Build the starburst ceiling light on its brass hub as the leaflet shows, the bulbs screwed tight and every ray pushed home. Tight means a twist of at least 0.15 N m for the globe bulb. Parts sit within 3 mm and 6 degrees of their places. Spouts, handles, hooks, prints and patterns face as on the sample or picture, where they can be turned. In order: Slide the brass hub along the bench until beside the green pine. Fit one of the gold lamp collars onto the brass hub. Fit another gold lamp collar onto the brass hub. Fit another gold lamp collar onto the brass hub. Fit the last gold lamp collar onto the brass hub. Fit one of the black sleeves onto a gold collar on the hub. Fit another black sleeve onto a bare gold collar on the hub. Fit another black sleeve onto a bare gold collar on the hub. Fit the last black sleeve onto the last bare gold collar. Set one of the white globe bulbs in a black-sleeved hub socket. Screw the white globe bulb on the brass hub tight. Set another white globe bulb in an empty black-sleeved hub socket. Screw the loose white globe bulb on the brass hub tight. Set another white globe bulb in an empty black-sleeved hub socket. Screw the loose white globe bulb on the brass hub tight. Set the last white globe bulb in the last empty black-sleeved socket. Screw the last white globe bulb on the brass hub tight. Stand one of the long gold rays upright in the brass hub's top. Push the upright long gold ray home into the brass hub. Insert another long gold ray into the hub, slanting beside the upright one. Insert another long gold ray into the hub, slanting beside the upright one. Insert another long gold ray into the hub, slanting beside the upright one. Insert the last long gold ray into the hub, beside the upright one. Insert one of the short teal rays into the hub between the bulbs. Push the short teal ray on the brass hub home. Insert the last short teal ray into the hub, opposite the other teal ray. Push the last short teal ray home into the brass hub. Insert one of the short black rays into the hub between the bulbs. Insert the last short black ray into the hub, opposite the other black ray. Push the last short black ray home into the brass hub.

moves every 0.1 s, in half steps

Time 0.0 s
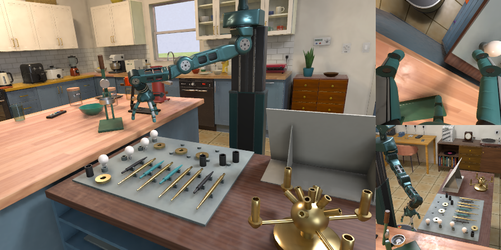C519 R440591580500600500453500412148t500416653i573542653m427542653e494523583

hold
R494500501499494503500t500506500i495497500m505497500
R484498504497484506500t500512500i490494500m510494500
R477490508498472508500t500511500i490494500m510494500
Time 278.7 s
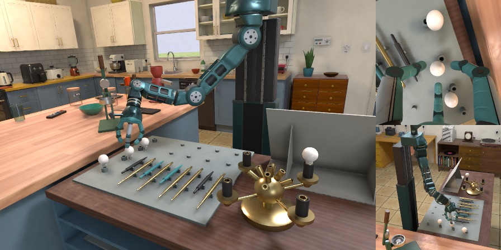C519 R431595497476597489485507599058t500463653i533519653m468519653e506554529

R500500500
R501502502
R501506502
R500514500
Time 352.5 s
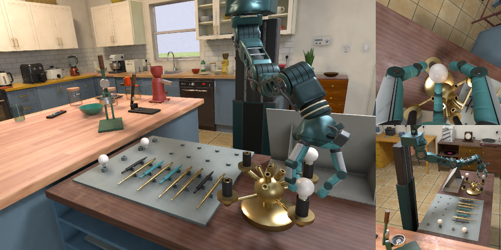C519 R563576369478594476415494553053t500465653i530517653m470517652e565528458

R494498500503454463500
R496496499501468472500
R497498499500486487500
hold
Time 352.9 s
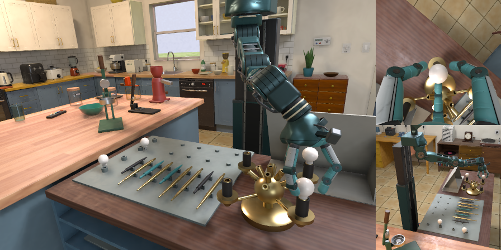C519 R563576369497597474407507536053t500465653i530517653m470517652e557520456

hold
hold
hold
Rt500505500i497498500m503498500
Rt500506500i496497500m504498500
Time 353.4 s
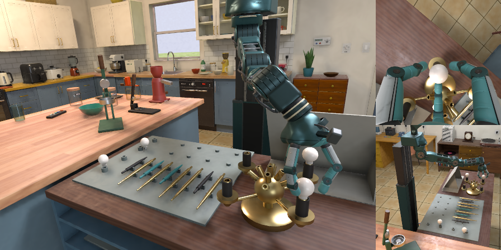C519 R563576369497597474407507536052t500466653i530517653m470517652e557519456

Rt500506500i496497500m504498500
Rt500506500i496497500m504498500
Rt500506500i496497500m504498500
Rt500503500i496497500m504498500
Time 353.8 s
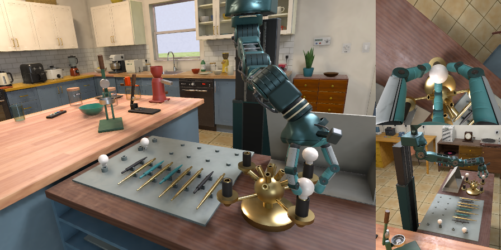C519 R563576369497597474407507536039t500473653i525514653m475514652e557519456

Rt500500499i500500499m504498500
Rt500504498i496498498m503499499
Rt500509497i491495497m507496497
R500500500500506500500t500511497i489493496m509495496
R500500500500532500500
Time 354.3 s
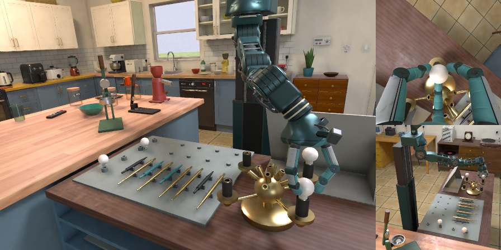C519 R563576369497597475408507538036t500475653i524514652m477513652e557520456

R501500502500558500500
R503500501500576500500m509494496
R502500499500588500500t500511495i488493495m510494495
R502500499500596500500t500512495i487492494m512493495
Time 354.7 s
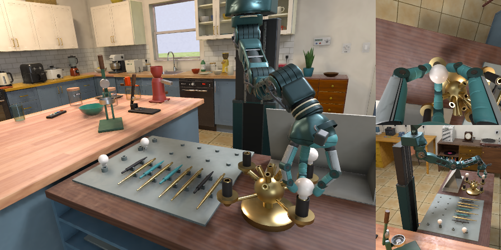C519 R563576369485597480438507578036t500475653i524514652m477513652e564531460

R502500499501598502500t500513495i486491494
R500498500499576503500
R501498502498538501500t500512496
Rm512493495
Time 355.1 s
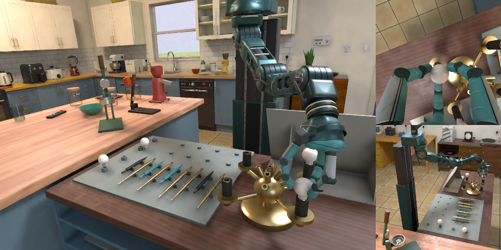C519 R563576368477597489483507598035t500476652i524514653m478513652e571528458

R499498504500504500500
hold
hold
Rt500505498i492495497m506496498
Rt500499500i499500500m501500500
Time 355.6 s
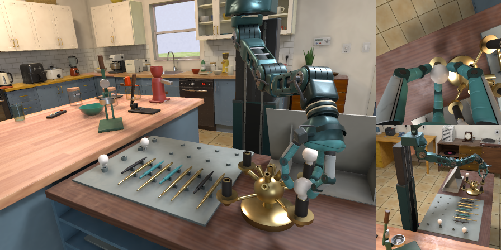C519 R563576369477597489484508598036t500475652i525514653m477513652e571528458

Ri501500500m499500500
Rt500499500i501501500m499501500
Rt500499500i502501500m498501500
R499500503500494500500t500498500i502501500m497502500
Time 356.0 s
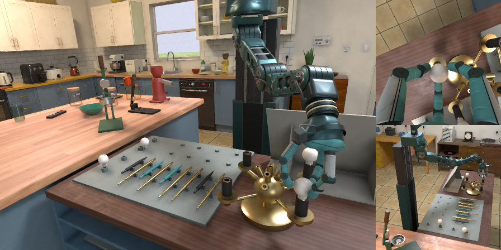C519 R563576369477597489484507598041t500472653i527516653m476514652e571528458

R497498503501462502500t500492499i505503499m494504500
R495498504501428502500t500492499i503502499m495503500
R493500504500408500500
R494500502501406497500t500499500
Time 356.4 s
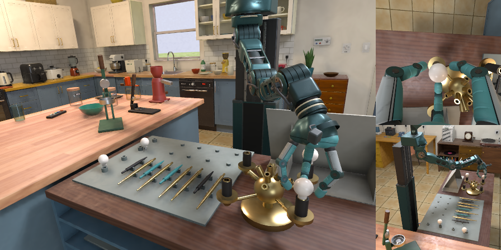C519 R563576370484596479437507578053t500464652i530517652m470517652e565532460

R496500499501414497500
R497498499499424498500
R498500501500438500500
R498498501500466500500
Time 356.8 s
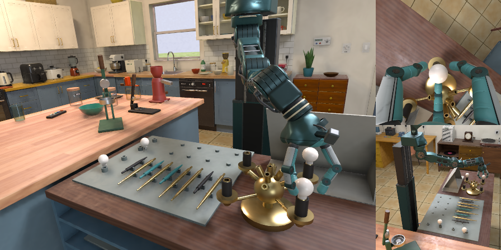C519 R562576369495597474409507541053t500465652i530517652m470517652e557522457

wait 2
R500500500500500500500
hold
R500500500
Rt500504500i496498500m504498500
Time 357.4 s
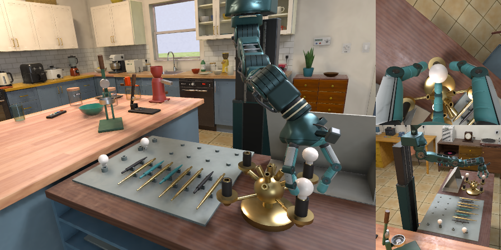C519 R562576369497597474407507536053t500465652i530517652m470517652e556520456

hold
Rt500504500i496498500m504498500
Rt500504500i496498500m504498500
Rt500504500i496498500m504498500
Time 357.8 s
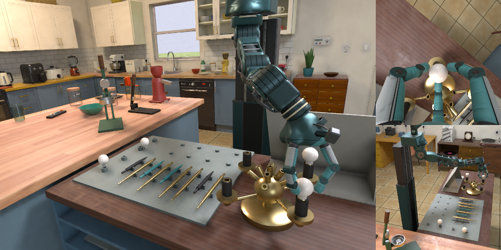C519 R562576369497597474407507537041t500471652i525515652m475514652e556520456

Rt500504500i496498500m504498500
Rt500499500i499500500m504498500
Rt500501499i497499499m502499499
Rt500506498i492495497m507496497
Rt500509498i489494496m510494496
R500500500500512500500
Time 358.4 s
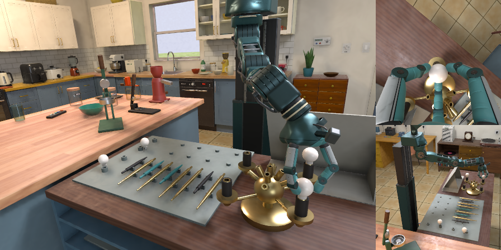C519 R562576369497597474407507537037t500473652i523513652m478513652e556520456

R502500499500542500500t500507498
R502500499500568500500t500507497i490494496m510494496
R504500499500584500500t500509497i489494495m511493495
R504500499500594500500t500510496i487493494m512493494
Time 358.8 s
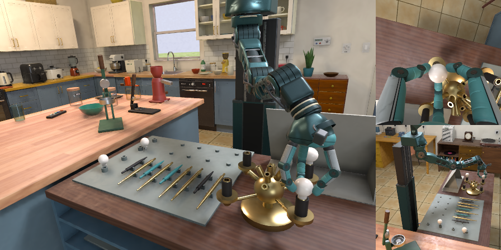C519 R563576369485597479436506577036t500473652i523513652m478513652e562530460

R504500499500598500500t500511496m513493494
R503498497498594501500
R501498497498562501500
R500498500498526501500i486492494
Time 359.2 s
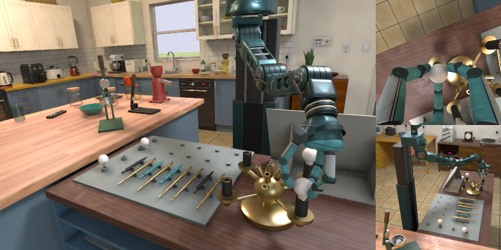C519 R563576369477597489483507598036t500473652i523514652m478512652e570528458

hold
hold
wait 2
R499496503500504500500
hold
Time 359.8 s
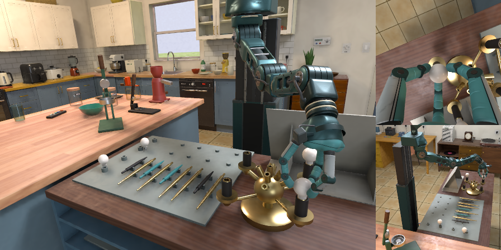C519 R563576369477597489484507598036t500473652i523513652m479512652e571528458

hold
hold
R499498503500502500500t500506498i492496497m507496497
R499498503500500500500t500501500i499500500m501500500
Rt500499500i501500500m499500500
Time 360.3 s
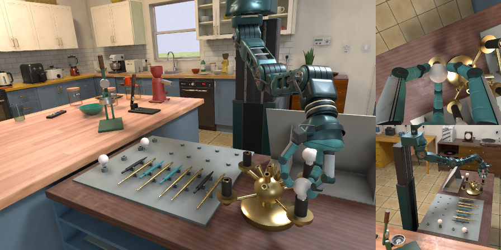C519 R563576369477597489484507598038t500472653i524514653m478513652e571528458

R501496502t500499500i501501500m499501500
R503486503t500498500i502501500m498501500
R504472505i502501500m498501500
R499456511501500497500t500493500i506504500m492504500
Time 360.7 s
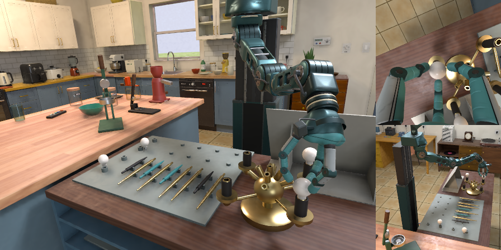C519 R563572370477597490484507599043t500469653i526515653m475514652e571528459

R487448519505502496500t500493500i507504500m492505500
R452466533510502491500t500494500
R418492546513502487500
R400514556515500487500
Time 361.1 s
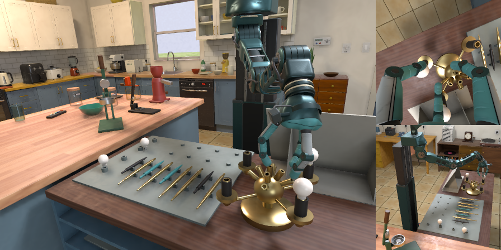C519 R552566378483598496485501599058t500462653i533519653m468518652e564530459

R402518561513498487500
R409518570510498492500
R418514577510500499500
R426512583508500504500
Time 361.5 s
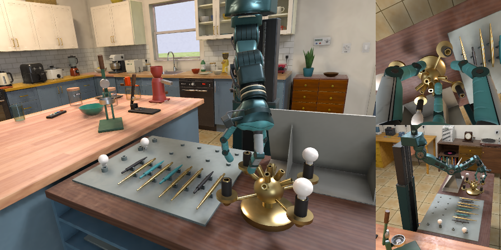C519 R533570393487599503485495599059t500462653i533519653m468519652e552539466

R430510588506500506500
R430514588506502506500
R429516586504502505500
R427518587
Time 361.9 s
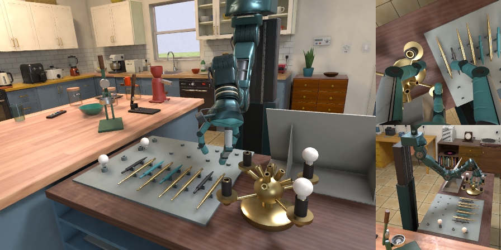C519 R520572409484599505485492599059t500462653i533519653m468519652e546550476

R428518589503500503500
R430518588501500502500
R430518588
R430518588501500502500
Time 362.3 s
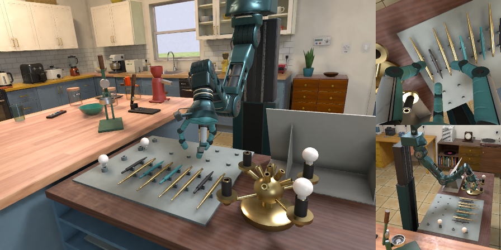C519 R503576431482598505485493599059t500462653i533519653m468519652e539558488

R430516588501500502500
R430514588
R431510590499500503500
R431510592499500503500
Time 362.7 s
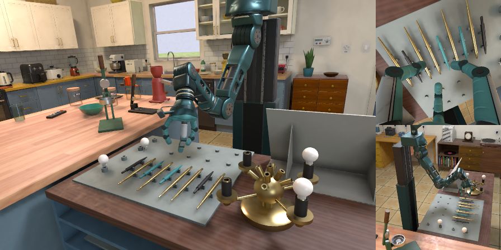C519 R488579449481598504485493599059t500462653i533519653m468519652e533563500

R431510592499500503500
R434510593
R438510594499500503500
R439512596
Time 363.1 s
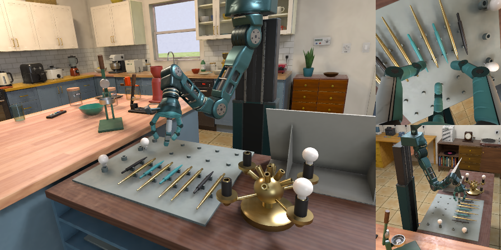C519 R475581469479598502485495599059t500462653i533519653m468519652e528565511

R441514595499502503500
R441514597499502503500
R442514599499500503500
R442514599497500503500
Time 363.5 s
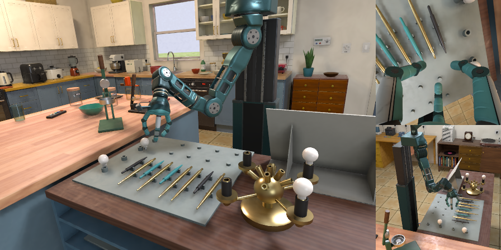C519 R462584490478598501485496599059t500462653i533519653m468519652e524566522

R443512596497500503500
R443512596497500503500
R443514596497500503500
R450520590497502503500
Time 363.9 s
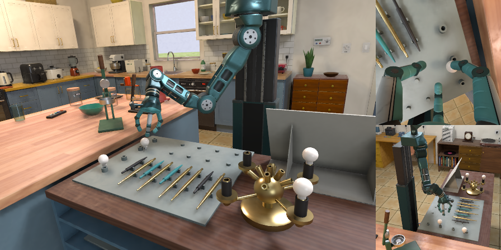C519 R452587508476597498485499599059t500462653i533519653m468519652e519564532

R457528581497502503500
R470536556
R485536530499500503500
R495522510
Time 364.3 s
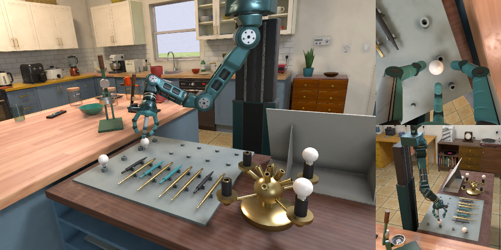C519 R445595521475597496486501599059t500462653i533519653m468519652e518564538

hold
R500500500
hold
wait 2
R501500497
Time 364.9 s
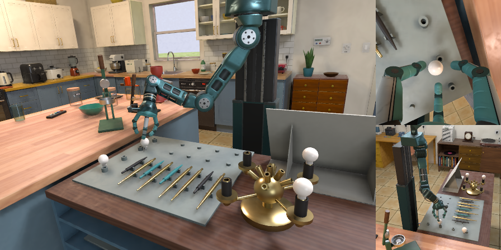C519 R444595521474597496486500599059t500462653i533519653m468519652e518564539

hold
R501500497
hold
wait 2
R500508500
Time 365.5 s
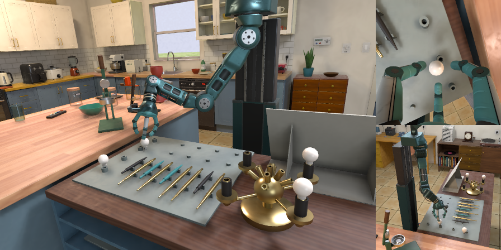C519 R445595520474597496486500599059t500462653i533519653m468519652e518564538

R502514499
R502522499
R499526498
R499530498
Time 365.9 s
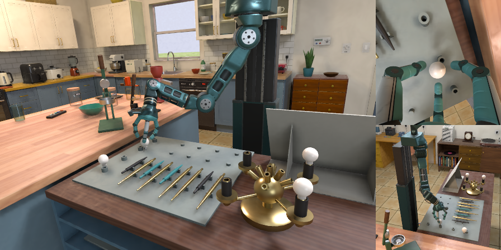C519 R445600520475597496486500599059t500462653i533519653m468519652e519565538

R500528500
R502522499
R500516500
hold
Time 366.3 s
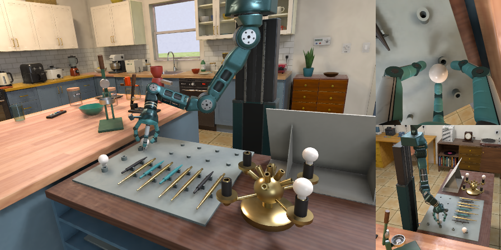C519 R445604520474597496486500599059t500462653i533519653m468519652e521566538

hold
hold
Rt500506500i495497500m504498500
hold
Rt500506500i495497500m504498500
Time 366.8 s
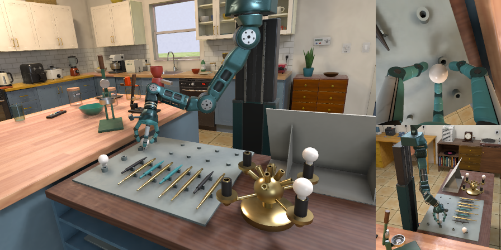C519 R445604520474597496486500599050t500468653i529517653m471517652e521566538

Rt500506500i495497500m504498500
Rt500506500i495497500m504498500
Rt500506500i495497500m504498500
Rt500506500i495497500m504498500
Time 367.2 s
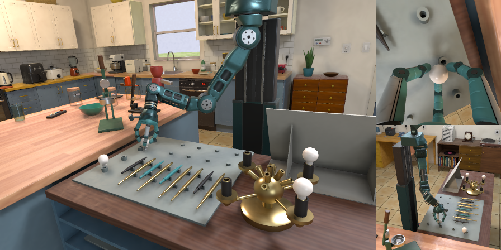C519 R445604520474597496486500599039t500474653i524514653m475514652e521566538

Rt500500499i499500499m504498500
R500500500500498500500t500502499i497498499m501499500
Rt500507497i491495496m506497497
Rt500511496i486492494m511494495
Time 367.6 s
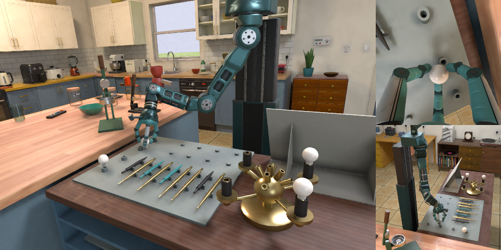C519 R445604520474597496485500599037t500475652i524514653m476514652e521566538

Rt500510497i488493495m510494496
Rt500509497
R502498499
R502486499
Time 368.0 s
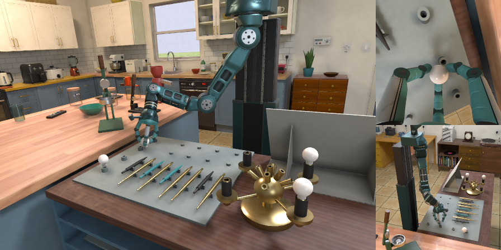C519 R445604520475597496485500599036t500475652i523513652m477514652e521566538

R501468497
R504448488
R512438473500494500500
R526446445500486500500
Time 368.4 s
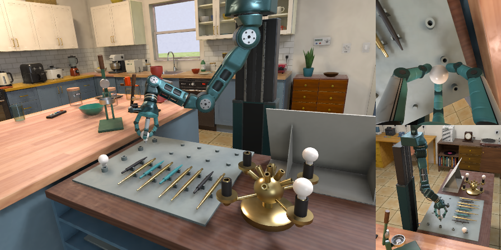C519 R447593516474596495482500598036t500475652i523513652m477514652e519565537

R538460418500480500500
R547472405498478501500
R548474402497476503500
R546470403495478504500
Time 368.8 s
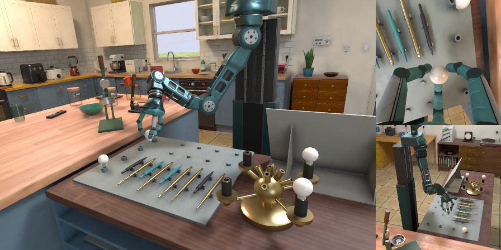C519 R456587496474596490466501594036t500475652i523513652m477514652e521565530

R544466403495480504500
R543462406494480502500
R541458407492480502500
R541456407492480502500
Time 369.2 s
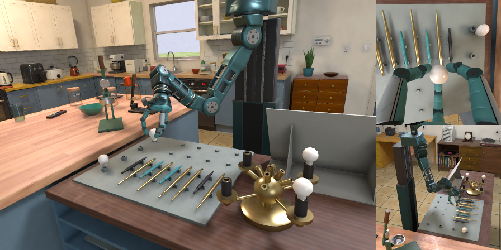C519 R465578476474595482453504588036t500475652i523513652m477514652e522565521

R544458408492480502500
R548462409494480502500
R550464408494480502500
R554470409496478499500
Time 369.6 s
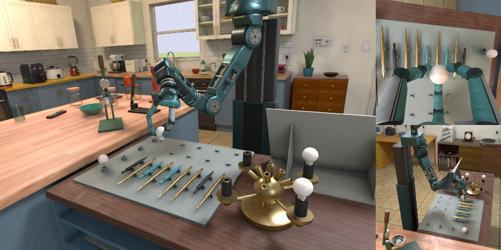C519 R475570456475594475441506580036t500475652i523513652m477514652e522562511

R557474410497476499500
R559480409500474500500
R561486411502472499500
R566494411504470499500
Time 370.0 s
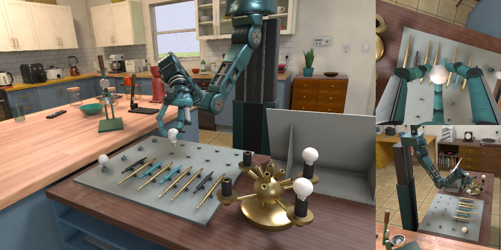C519 R487567439480594471428506569036t500475652i523513652m477514652e523557500

R568498411504470501500
R568502411504468501500
R566504411506466500500
R564500412509466501500
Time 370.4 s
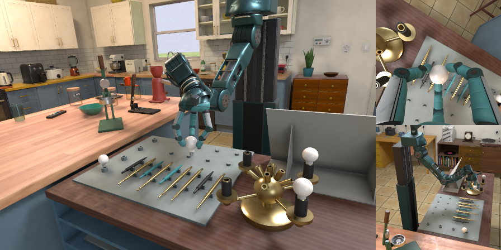C519 R503567418488595472412503548036t500475652i523513652m477514652e527551487

R563494410507468502500t500510496i487492495m511493495
R563486410504468501500t500512495i486491494m513492494
R564480414504468501500i485491494
R563486423503472501500i485491494
